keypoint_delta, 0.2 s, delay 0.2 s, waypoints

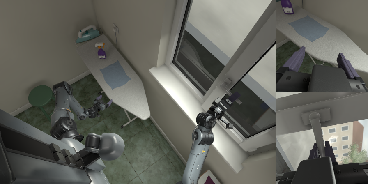R 473 850 393, 80 0 60, 0 -100 0, 19. L -299 1468 659, 37 50 78, 90 0 -43, 94. Base. Camera 2518, -1 90 44, 100 2 0

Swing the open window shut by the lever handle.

R506500503499481500499519500 L500500500500500500500500500 B500500500
